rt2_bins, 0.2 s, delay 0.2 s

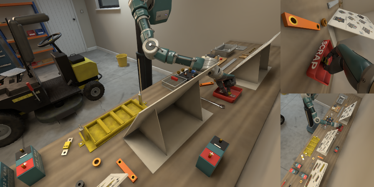R 675 -50 19, 58 0 -82, 0 100 0, 8, tips 14 31 124, 16 63 125, 7 45 62, -10 43 56, -22 42 51. Base. Camera 824 -810 488, -64 50 -58, 66 75 -8

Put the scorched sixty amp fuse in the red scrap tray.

0 128 128 129 128 128 128 222 127 124 129 127 133 128 128 128 128 128 128 128 128 128 128 128 128 128
